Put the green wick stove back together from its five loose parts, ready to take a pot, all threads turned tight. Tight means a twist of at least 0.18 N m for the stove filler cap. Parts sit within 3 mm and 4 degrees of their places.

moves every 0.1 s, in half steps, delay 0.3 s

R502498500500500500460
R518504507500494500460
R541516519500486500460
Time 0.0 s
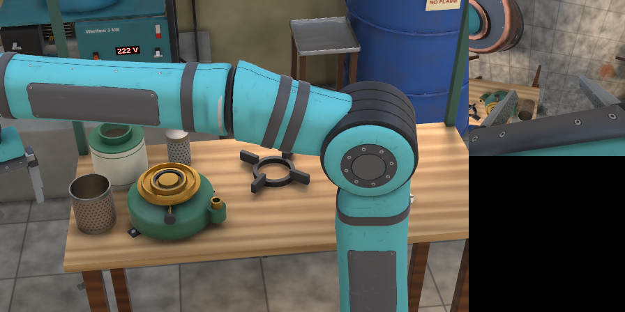C538 R399688455500600500411500454110

R572530532500474500470
R595540546500466500500
R609546553500462500500
R613548555500460502500
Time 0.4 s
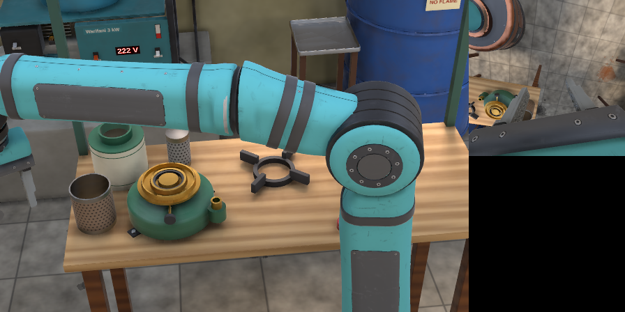C538 R403690457500600500413500450057

R615550555500460500500
R613550555502458500500
R613550555502460500500
R613550555502460500500
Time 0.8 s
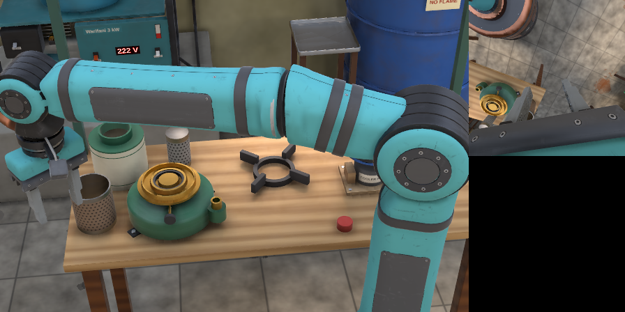C538 R421699466500600499427499431055

R615550555500460500500
R613550557500458500500
R613550557502458500500
R613550555502458500500
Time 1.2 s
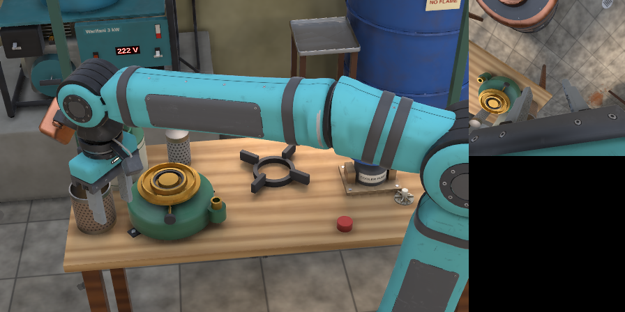C538 R440708476500600500446500416055

R613550555502460500500
R613550555502460500500
R613552555502460498500
R613550555502458498500
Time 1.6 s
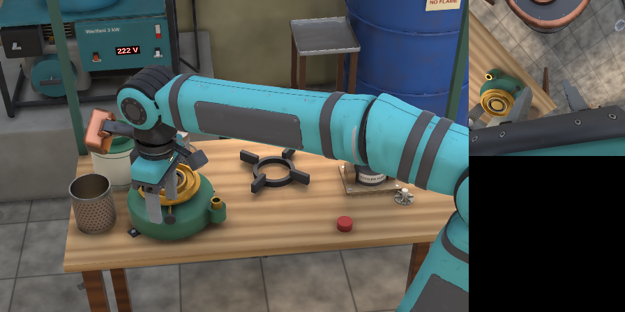C538 R460717486499600500469499405055

R613550555500458498500
R611550557500460500500
R611550557502460500500
R613550557502460498500
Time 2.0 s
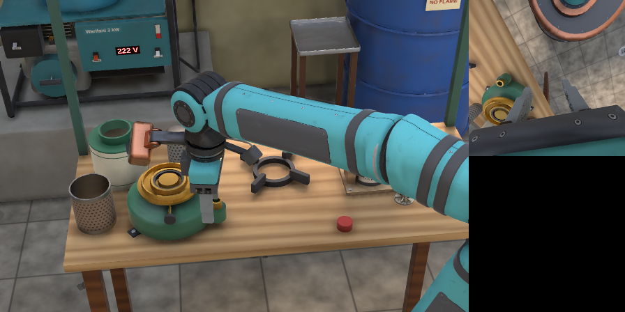C538 R479726496500600500494500400055

R613550557502458498500
R613552557502458498500
R611552557502460498500
R613550557502460498500
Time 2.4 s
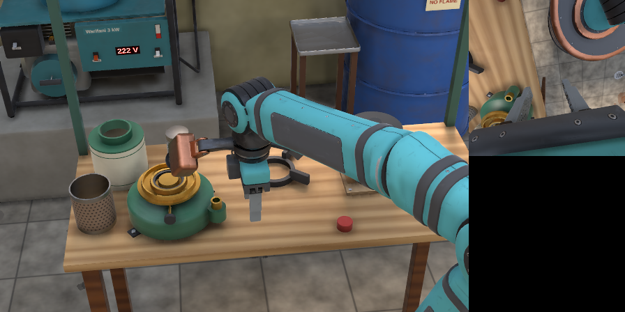C538 R499736506499600499518500402055

R613552557500460498500
R613552557500458498500
R611556557500458498500
R609558555502460496500
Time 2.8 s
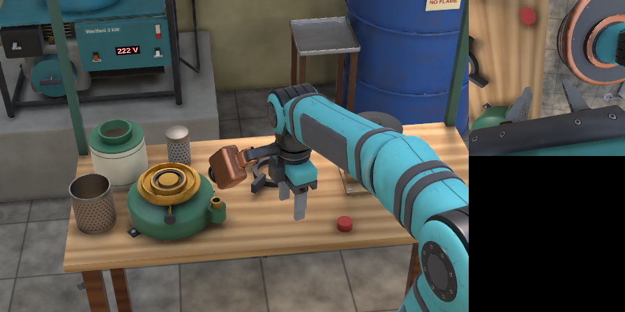C538 R518745516499600500542500409055

R595558550502464498500
R576552539502470498500
R547538525500480498500
R523518511
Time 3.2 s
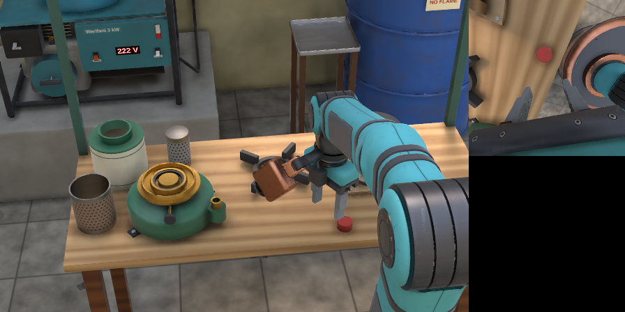C538 R537755526499600500563500423055

hold
hold
hold
hold
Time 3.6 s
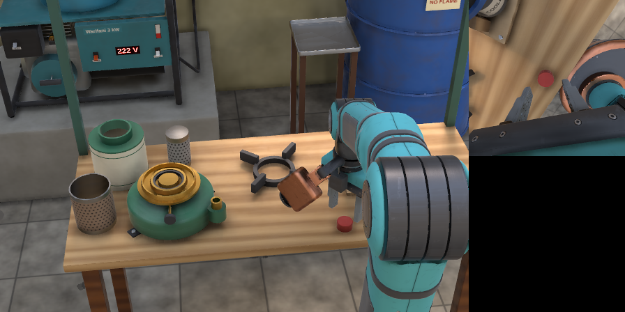C538 R545762530499600499572500431055

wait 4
R500520500
R502542502
R502556502
R502548502
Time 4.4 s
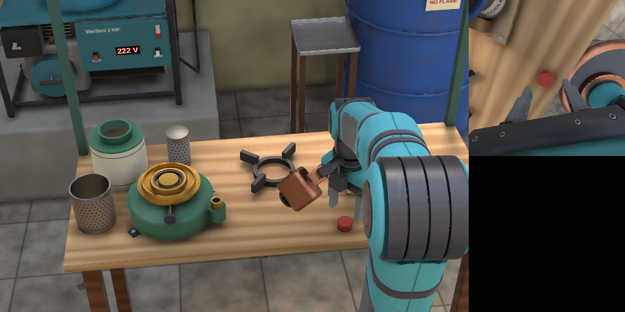C538 R545761530500600500572500430055

R500530500
hold
hold
R500498498502500500460
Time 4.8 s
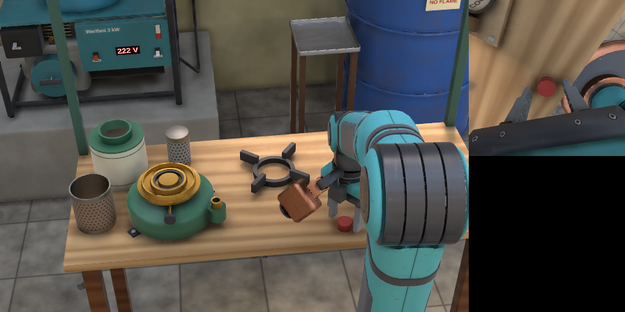C538 R545770531500600499572500430055

R500498498500500500460
R500498498500500500460
R500498500500500500490
R500498500500500500490
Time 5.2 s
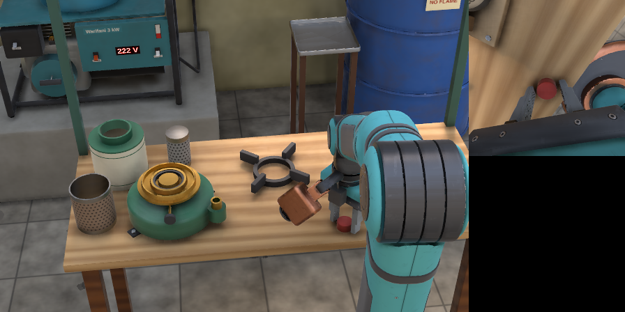C538 R545771531500600500572500430034

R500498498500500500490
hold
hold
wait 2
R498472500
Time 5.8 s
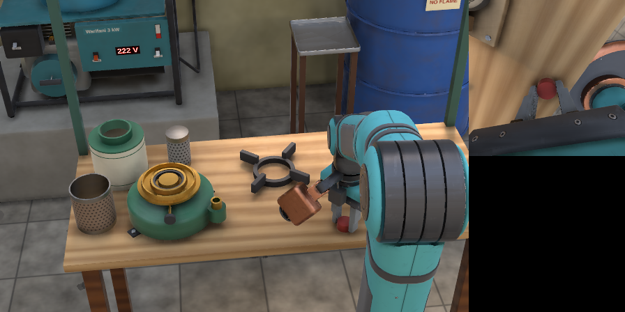C538 R545771531500600500572500430033

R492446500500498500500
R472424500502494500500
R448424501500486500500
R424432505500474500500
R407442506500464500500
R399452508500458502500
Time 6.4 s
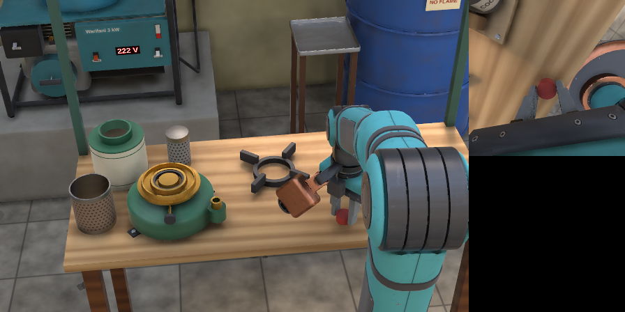C538 R543764531500600500573500431033

R395460506500454502500
R393466508500454502500
R391470507500454502500
R391474507500454502500
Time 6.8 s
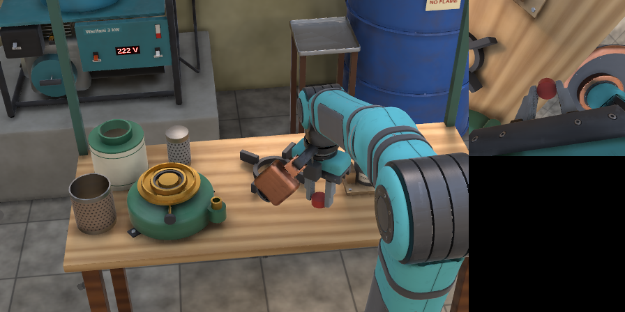C538 R529754532501600500584499446033

R389476507500454502500
R389478505500454502500
R389478505500456502500
R389480507500456502500
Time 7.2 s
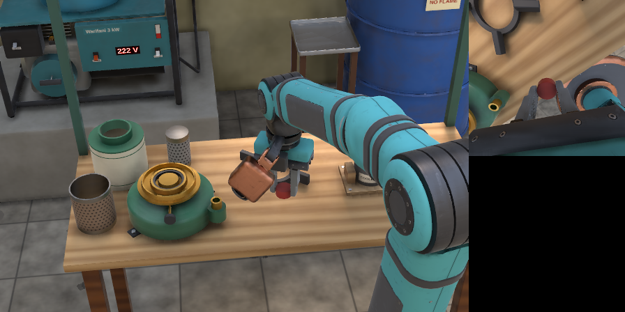C538 R510748533500600500596500471033

R393482508500456502500
R409492506500462500500
R432500504500470500500
R462504502
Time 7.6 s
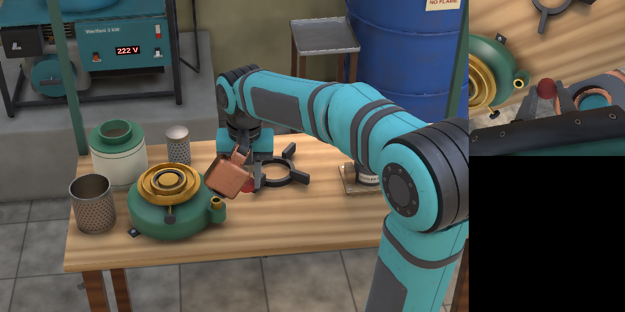C538 R491744534500600500600500497033

R484502499500492502500
hold
hold
hold
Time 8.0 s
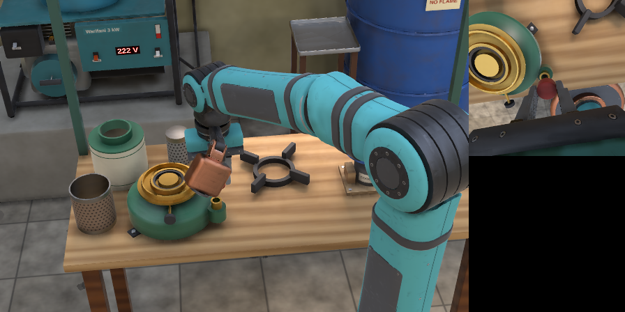C538 R477744535501600500599499517033

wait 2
R500518500
R500540500
R500554500
R502550500
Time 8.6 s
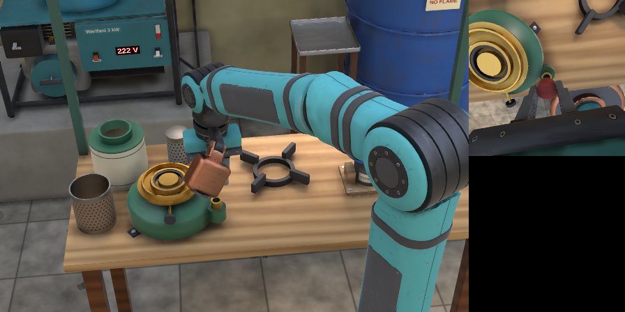C538 R477744535500600500598500518033

R502538498
R502528498
R500516498
hold
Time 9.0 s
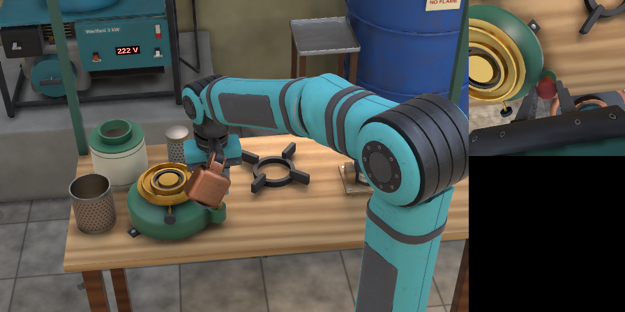C538 R477752535500600500598500518033

hold
R500500498500546500500
R500500498500590500500
R500500498500626500500
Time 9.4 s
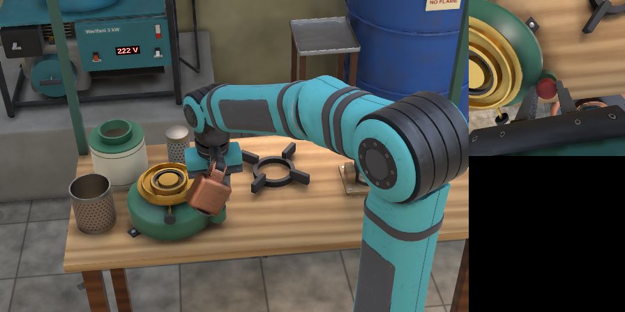C538 R477756535500600500598500518033

R500500498500632500500
R502500498500634500500
R502500498500634500500
R502500498500632500500
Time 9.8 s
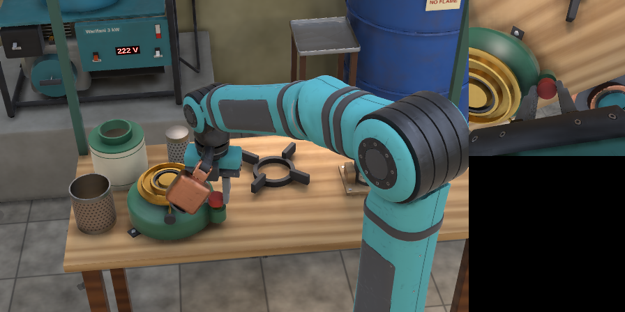C538 R477756535500600500597500476033

R500500498500632500500
R500500498500632500500
R500500498500634500500
R502500498500632500500
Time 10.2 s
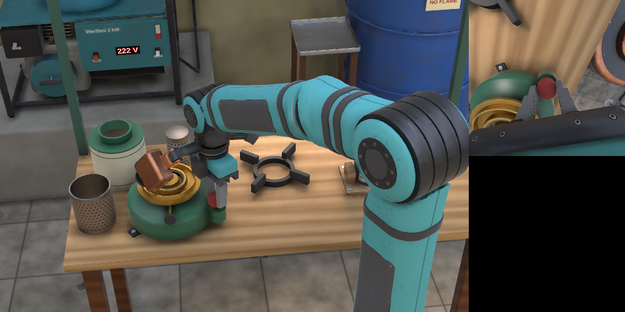C538 R477756535500600500550500413033

R502500498500632500500
R502500498500632500500
R500500498500634500500
R500500498500634500500
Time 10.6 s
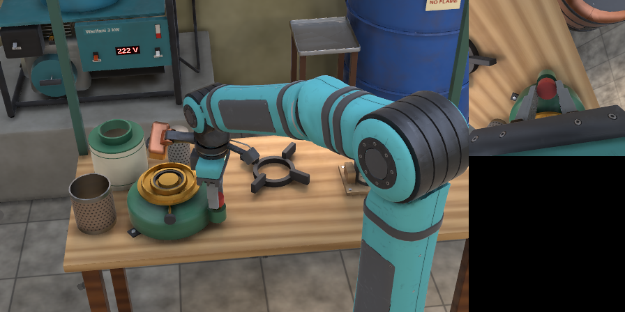C538 R477756535500600500472500404033

R500500498500632500500
R500500498500632500500
R500500498500632500500
R500500498500634500500
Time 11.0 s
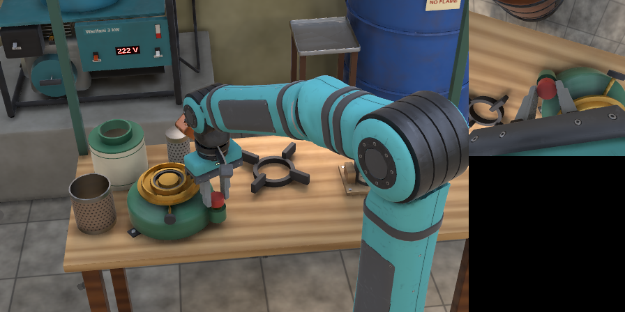C538 R477756535500600500411500454033

R500500498500634500500
R500500498500632500500
R500500498500632500500
R500500498500632500500
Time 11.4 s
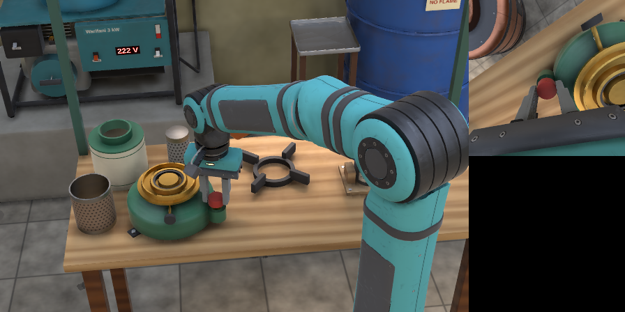C538 R477756535500600500405500532033

R500500498500634500500
R500500498500632500500
R500500498500632500500
R500500498500632500500
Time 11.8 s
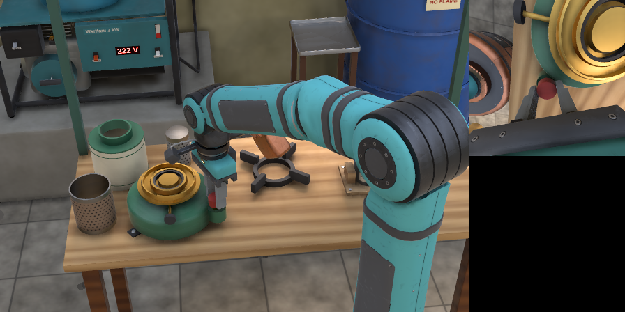C538 R477756535500600500458500591033

R500500498500626500500
R500500498500588500500
R500500498500546500500
hold
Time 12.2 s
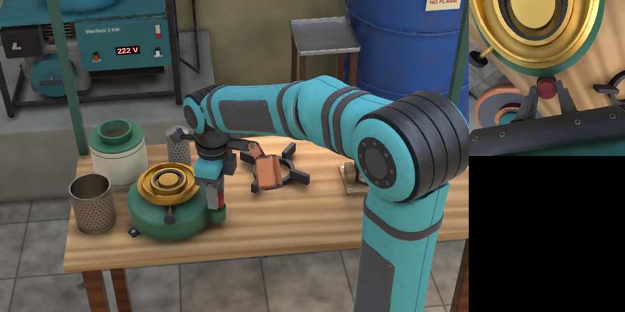C538 R477756535500600500536500593033

hold
hold
R500500498500498500511
hold
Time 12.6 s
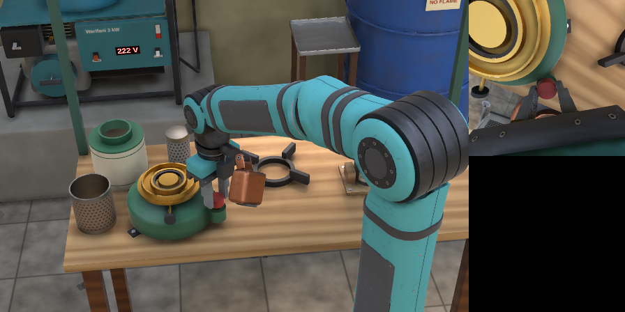C538 R477756535500600500570500572033

hold
hold
R502496500500492500500
R502496500500456500500
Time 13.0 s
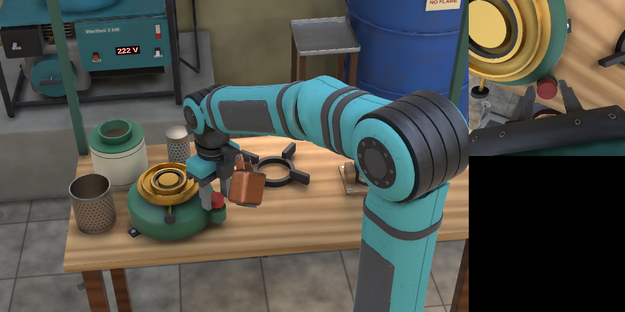C538 R477757535500600500570500572044

R502498500500414500500
R500498498500384500500
R500498498500374500500
R500498498500372500500
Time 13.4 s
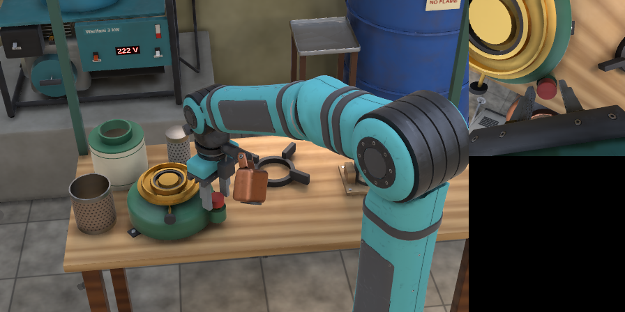C538 R477757535500600500559500581044

R502498498502370500500
R502498498502370502500
R502498498502372502500
R500498498500372500500
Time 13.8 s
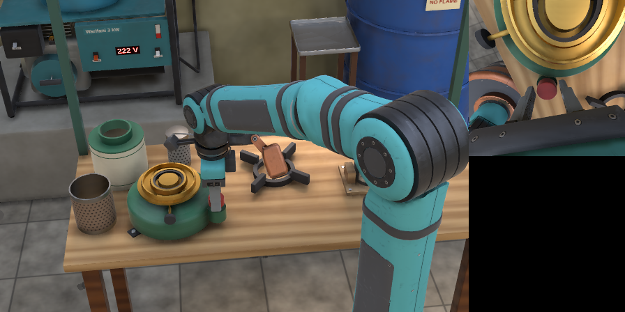C538 R477757535500600499488501599044

R500498500500372500500
R500498500500372500500
R502498498502372500500
R502498498502372500500
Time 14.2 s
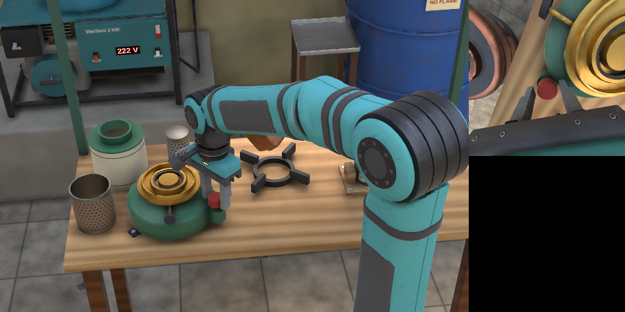C538 R477757535500600500421500562044

R500496498502370502500
R500496500500370502500
R500498498500372502500
R502498498500372500500
